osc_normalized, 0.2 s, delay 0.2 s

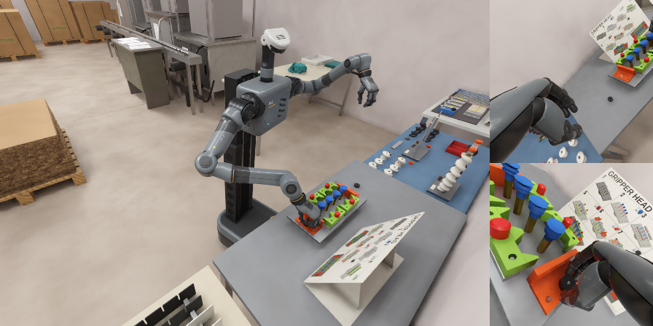R 512 -288 88, 0 1 -100, 97 24 0, 26, tips 17 22 124, 25 66 125, 6 63 125, -13 40 67. L 449 379 410, 0 0 -100, -91 42 0, 22, tips 17 -27 124, 25 -66 125, 6 -66 124, -13 -40 67. Base. Camera 680 -970 898, -49 63 -61, 78 63 2

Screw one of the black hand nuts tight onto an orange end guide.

[-0.003, -0.001, -0.001, 0.001, 0.002, -0.350, 0.87, 0.012, 0.120, -0.039, -0.006, -0.061, -0.020, 0.000, -0.059, -0.024, 0.000, 0.000, -0.019, 0.000, 0.000, 0.000, 0.000, 0.000, 0.000, 0.53, 0.000, 0.000, 0.000, 0.000, 0.000, 0.000, 0.000, 0.000, 0.000, 0.000, 0.000, 0.000, 0.000, 0.000, 0.000]
